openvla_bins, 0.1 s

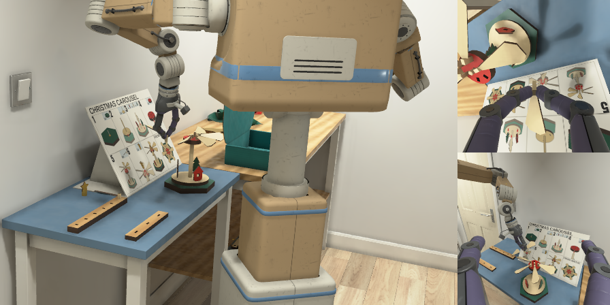R 159 -316 1993, -98 5 -18, -19 -25 95, 126, tips 0 -74 146, 0 74 147. L -194 -59 1942, -10 81 58, -65 39 -65, 1, tips 0 10 145, 0 -7 146. Base. Camera 1467, 7 -96 -27

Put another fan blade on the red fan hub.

128 128 128 128 128 128 255 128 128 128 128 128 128 139 120 141 135 134 132 0 128 128 128 128 128 128 128 128 128
